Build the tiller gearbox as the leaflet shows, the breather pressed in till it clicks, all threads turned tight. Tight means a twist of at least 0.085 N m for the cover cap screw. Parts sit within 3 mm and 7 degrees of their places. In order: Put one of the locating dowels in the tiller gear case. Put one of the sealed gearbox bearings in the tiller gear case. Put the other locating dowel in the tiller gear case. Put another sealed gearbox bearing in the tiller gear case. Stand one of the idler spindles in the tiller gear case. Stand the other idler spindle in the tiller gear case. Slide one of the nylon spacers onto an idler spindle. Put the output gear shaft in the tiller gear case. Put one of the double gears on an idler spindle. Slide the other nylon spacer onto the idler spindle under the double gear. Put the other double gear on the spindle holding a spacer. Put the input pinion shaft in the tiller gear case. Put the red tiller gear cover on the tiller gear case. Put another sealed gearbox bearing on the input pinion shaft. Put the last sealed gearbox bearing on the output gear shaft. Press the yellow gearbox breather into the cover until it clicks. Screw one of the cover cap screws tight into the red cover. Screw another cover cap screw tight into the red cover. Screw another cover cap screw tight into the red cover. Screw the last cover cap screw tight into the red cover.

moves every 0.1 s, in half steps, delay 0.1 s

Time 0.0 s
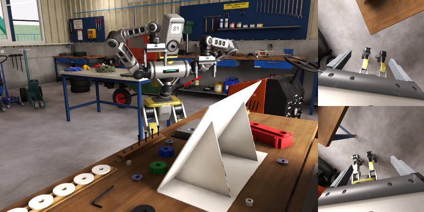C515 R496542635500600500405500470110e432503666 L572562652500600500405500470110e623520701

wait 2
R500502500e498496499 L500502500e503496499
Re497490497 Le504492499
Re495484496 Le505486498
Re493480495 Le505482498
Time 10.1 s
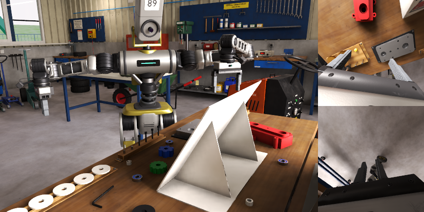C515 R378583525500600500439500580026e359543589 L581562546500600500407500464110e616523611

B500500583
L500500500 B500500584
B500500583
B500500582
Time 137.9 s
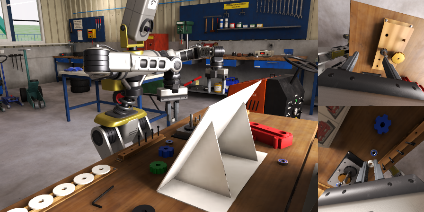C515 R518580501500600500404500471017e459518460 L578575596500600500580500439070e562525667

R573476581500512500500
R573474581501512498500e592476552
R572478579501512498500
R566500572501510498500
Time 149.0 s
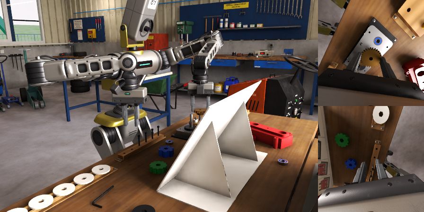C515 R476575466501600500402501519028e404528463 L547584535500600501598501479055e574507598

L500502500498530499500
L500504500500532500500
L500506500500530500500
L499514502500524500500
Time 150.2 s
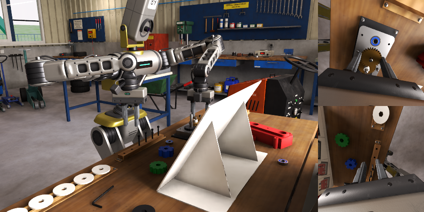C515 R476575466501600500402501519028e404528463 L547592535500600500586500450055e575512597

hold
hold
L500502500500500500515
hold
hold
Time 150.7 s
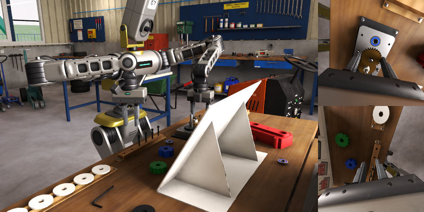C515 R476575466501600500402501519028e404528463 L547593535500600500586500450070e575512596

hold
L500492500
L500476500
L504452506500500500462
L514426515
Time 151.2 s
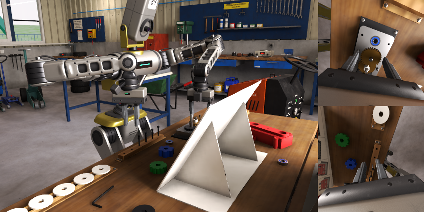C515 R476575466501600500402501519028e404528463 L547589535500600501586500450070e574509598

L528428535
L545450558
L560474576500498500500e508494596
L564484582
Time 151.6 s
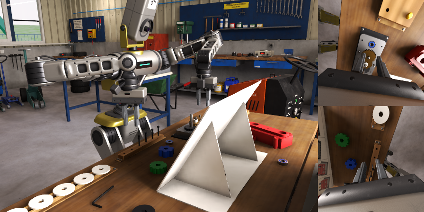C515 R476575466501600500402501519028e404528463 L555576545500600500587500450032e576505615

L564486582500498500500
L564486582502498501500
L564486582
L564486582503498499500
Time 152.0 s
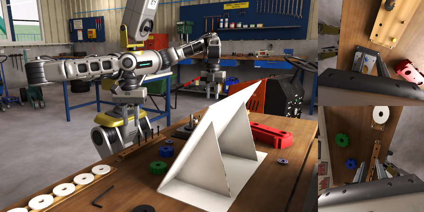C515 R476575466501600500402501519028e404528463 L568573562499600500587500451032e575510636

L565486580501498498500e478520581
L565486580e475524576
L561500575500498500500e477530564
L551522565e481530548
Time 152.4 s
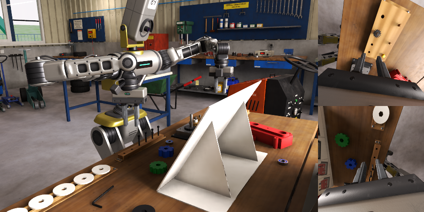C515 R476575466501600500402501519028e404528463 L582570580500600499588500452032e570515653

L535536544
L518538521
L504530506
L500518500
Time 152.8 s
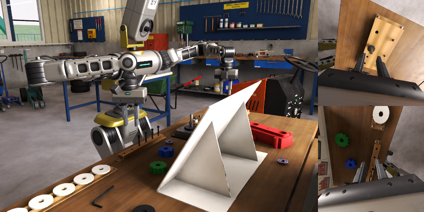C515 R476575466501600500402501519028e404528463 L588578588500600500588500453032e568520657

L500508500
hold
hold
hold
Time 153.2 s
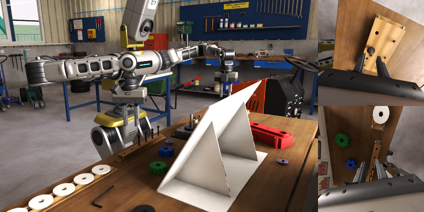C515 R476575466501600500402501519028e404528463 L588579588500600500588500453032e568520657

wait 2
L501518498
L499536497
L500544500502498501500
L500540500
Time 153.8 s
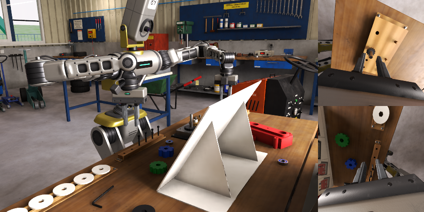C515 R476575466501600500402501519028e404528463 L588585588500600500588501453032e569521656

L500528500
L500514500
L500504500
hold
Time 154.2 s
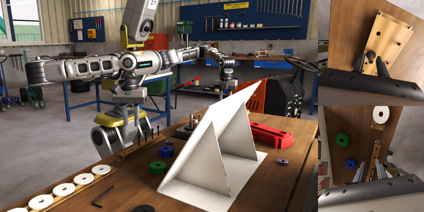C515 R476575466501600500402501519028e404528463 L588589588500600501589501454032e569522656

L500500500498500499468
hold
hold
hold
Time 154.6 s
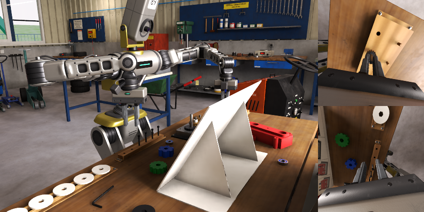C515 R476575466501600500402501519028e404528463 L588589588500600500589500454011e569522656

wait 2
L500484500
L497464497
L487442483500496500500
L474432465502490501500e508466477
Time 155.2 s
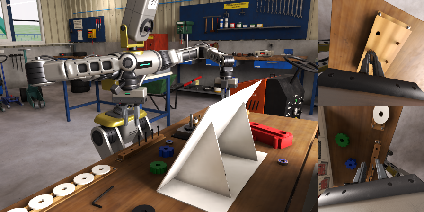C515 R476575466501600500402501519028e404528463 L588584587500600500589500454011e569521656

L458444445503482499500e515456457
L443466429500476500500e520458439
L436480422500474500500e521462429
L437484420500472500500e517462421
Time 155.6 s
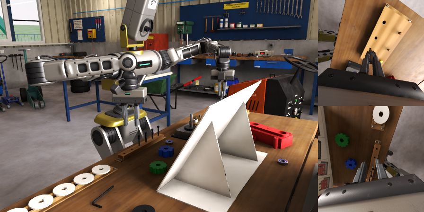C515 R476575466501600500402501519028e404528463 L578574574500600501594500467011e573512644

L435484420498472499500e512462417
L435484420497472501500e507464415
L435484420499474502500
L439488421500474500500
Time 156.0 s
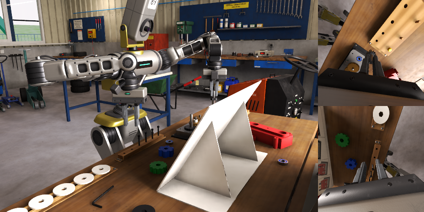C515 R476575466501600500402501519028e404528463 L564571557500600501599500487011e575504625

L446506430498478499500
L457528447498482499500
L477538470499490502500
L493536489499496502500
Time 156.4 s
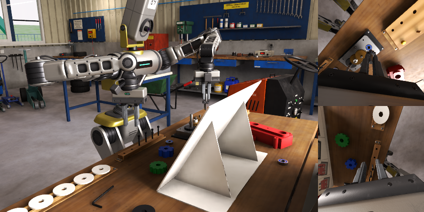C515 R476575466501600500402501519028e404528463 L554574544501600501600499502011e574503610

L500524500
L499512502
hold
L502500501
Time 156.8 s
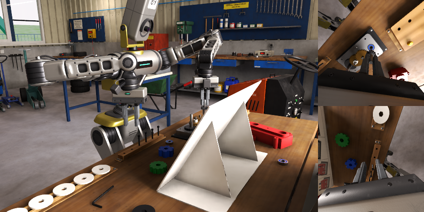C515 R476575466501600500402501519028e404528463 L553578543500600500600500503011e575504609

hold
hold
hold
L499510502
L499520502e499502496
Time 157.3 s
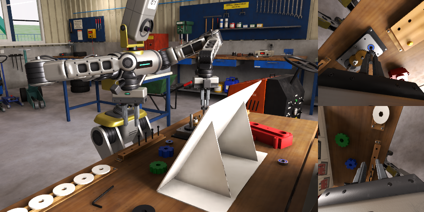C515 R476575466501600500402501519028e404528463 L553579543500600500600500503011e575505609

L499526502
L500522500
L500516500
L500508500
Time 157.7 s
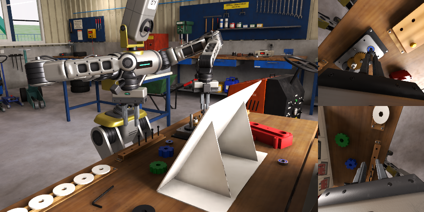C515 R476575466501600500402501519028e404528463 L553584544500600500600500503011e575506608

L500506500
L500506500
L502508501501506498500
L502506501501512498500
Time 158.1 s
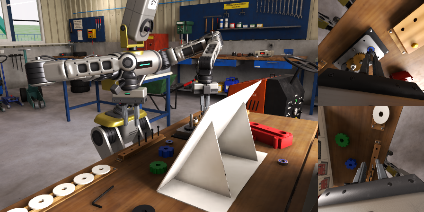C515 R476575466501600500402501519028e404528463 L554586544500600500600500501011e576507608

L499506502500522500500
L500504500500528500500
L500506500500532500500
L500506500500532500500
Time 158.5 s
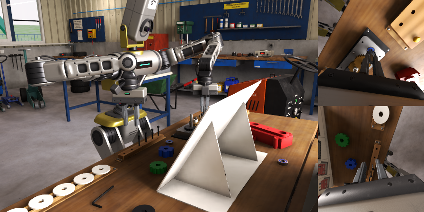C515 R476575466501600500402501519028e404528463 L553587544500600500598500482011e576508608

L500506500500524500500
L500506500500516500500
hold
L500502500
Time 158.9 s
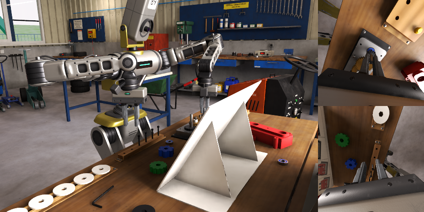C515 R476575466501600500402501519028e404528463 L553588544500600500595500469011e576510608

hold
hold
L500502500500502500513
hold
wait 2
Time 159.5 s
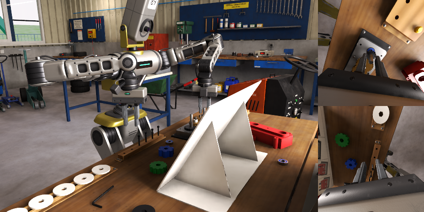C515 R476575466501600500402501519028e404528463 L553588544500600500595500468024e577510608

L500490500
L500472500
L507448505500502500540
L518426510500510500540e491466531
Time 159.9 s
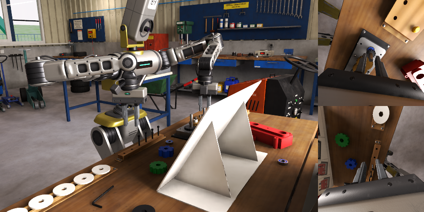C515 R476575466501600500402501519028e404528463 L554582544500600500595500468024e576508610

L533432520500520500540
L550464533500528500540
L562494539500534500536
L566508541500538500500
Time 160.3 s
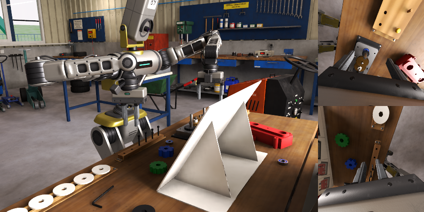C515 R476575466501600500402501519028e404528463 L564573550500600500587500450100e576506620

L564510540500538500500
L564510540503538499500
L564510540501538498500
L564510540500538500500e497514539
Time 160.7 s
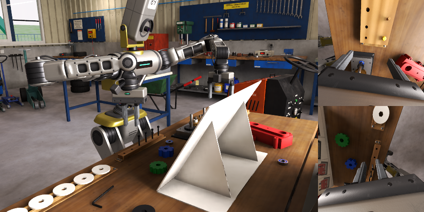C515 R476575466501600500402501519028e404528463 L578576559500600500569500428100e577512631

L564510540500538500500
L564510540501538498500
L564512542501538498500
L564510542502538501500
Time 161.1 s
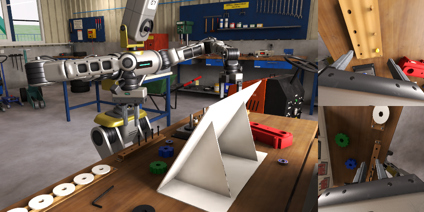C515 R476575466501600500402501519028e404528463 L591578568500600500546500411100e576515638

L564508540502538501500
L564510540500536500500
L564510540501536498500
L564510540501538498500e499506508
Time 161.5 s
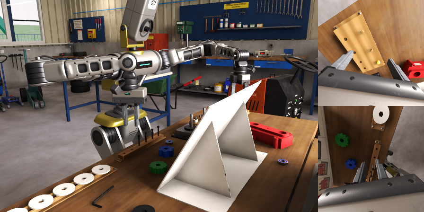C515 R476575466501600500402501519028e404528463 L605580577500600500521500402100e575519642

L564510540500538500500e497502508
L564510540500538500500
L564510540501538498500
L564508540501538498500
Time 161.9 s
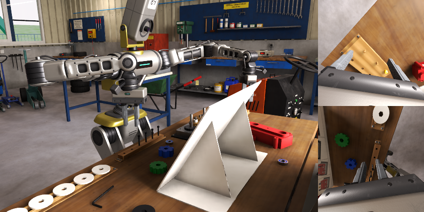C515 R476575466501600500402501519028e404528463 L619582585500600500492500400100e575520642

L562510539500538500500
L561508537500536500500
L551508531501530498500
L537506522501522498500
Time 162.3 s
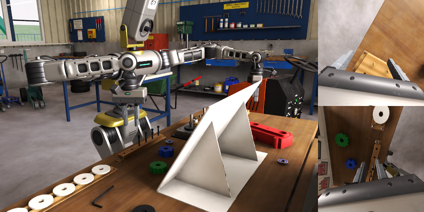C515 R476575466501600500402501519028e404528463 L632584593500600500467500405100e577522639

L522504514501514498500
L513502507
L505500504500502500500
hold
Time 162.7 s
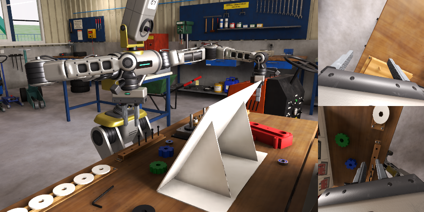C515 R476575466501600500402501519028e404528463 L635584595500600500461500408100e577523638

L500500500
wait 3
B500500499
B499500492
B498500481
B498500467
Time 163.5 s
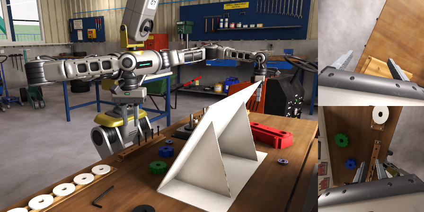C515 R474575466501600500402501520028e401528465 L635585593500600500460500408100e578523635

R498500499 L501498498 B497500454
L501500496 B496500443
R498500499 L499500497 B495500435
R497500501 B494501429
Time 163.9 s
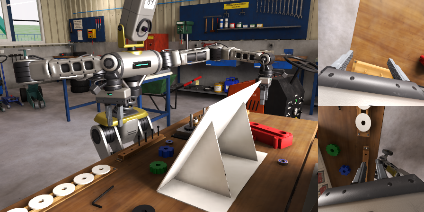C515 R456575466501600500406501534028e382528478 L634585568500600500447500415100e584523616

B494501426
L500500500 B494500425
B494500427
B495500432
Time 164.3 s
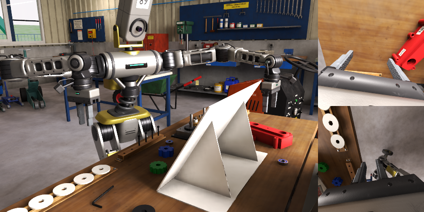C515 R429575472501600500416501554028e359528500 L625585532500600500429500429100e587523590

R500500500 B495501440
B496500450
B497500461
B498500474
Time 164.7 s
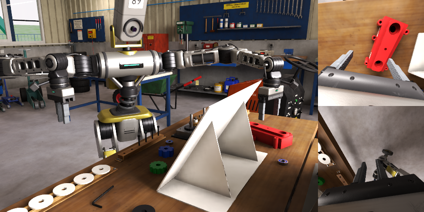C515 R409575481501600499426501568028e346528518 L613585506500600500418500442100e586523572

R503500499 L502500501 B499500488
L503500503
R503500499
hold
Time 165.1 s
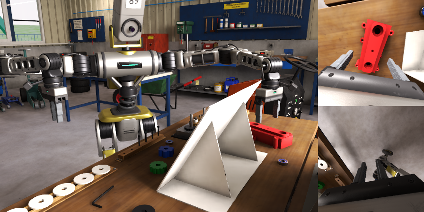C515 R406575482501600500429501570028e345528521 L610585502500600500417500445100e585523570

hold
hold
L499516497
L496534494500502500500
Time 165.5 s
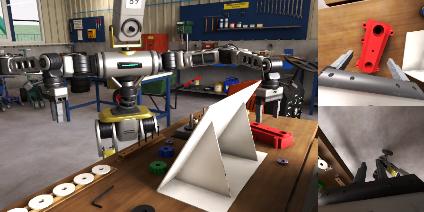C515 R406575482501600500429501570028e345528521 L610587502500600500416500445100e585523569

L496550494
L497558497500502500500
L498554499
L500540500
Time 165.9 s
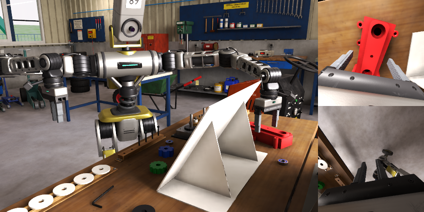C515 R406575482500600500429501570028e345528521 L609597501500600500416500446100e585528568

L500522500
L500510500
hold
L500502500
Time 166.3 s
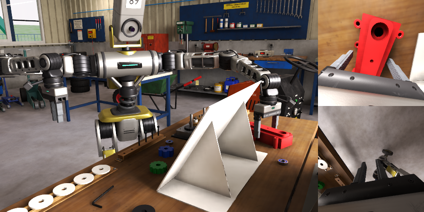C515 R406575482501600500429501570028e345528521 L609600501500600500416500446100e585529567

L500500500500500500460
L500500500500500500460
L500500500500500500460
L500500500500500500460
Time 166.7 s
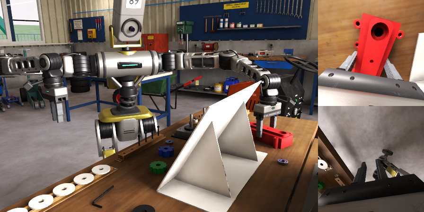C515 R406575482501600500429501570028e345528521 L609600501500600500416500446074e585529567

L500500500500500500490
L500500500500500500490
L500500500500500500490
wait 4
L498482499500498500500
L496464501500494500500
L488446504500484500500
L480438510500472500500
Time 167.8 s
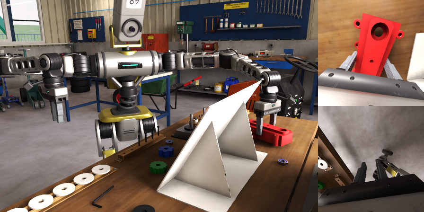C515 R406575482500600500429501570028e345528521 L608593502500600500421500439074e585527569

L476448513498466499500
L476464515497464501500
L476478515499464502500
L474480512502464501500e502490518
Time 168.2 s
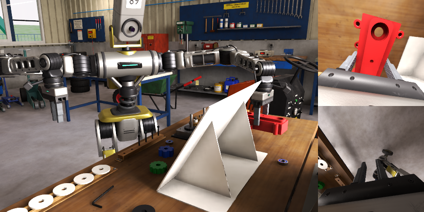C515 R406575482500600500429501570028e345528521 L603587505500600499438500422074e587524575

L474482514500464500500e503486516
L474482514500464500500
L476482515500464500500
L476484515500464500500
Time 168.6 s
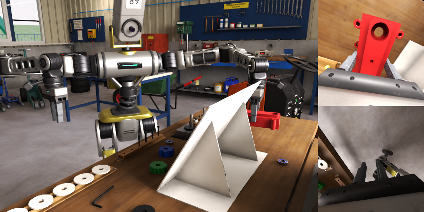C515 R406575482500600500429501570028e345528521 L598584507500600500461500408074e587522579

L474484512500464500500
L474482514499464502500
L474482514499464502500
L474482514500464500500
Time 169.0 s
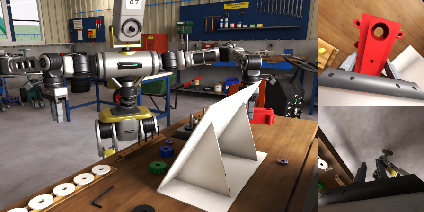C515 R406575482500600500429501570028e345528521 L592581510500600500488500401074e588522583

L474482512500464500500
L474482512500464500500
L476482515500464500500
L476484515500464500500
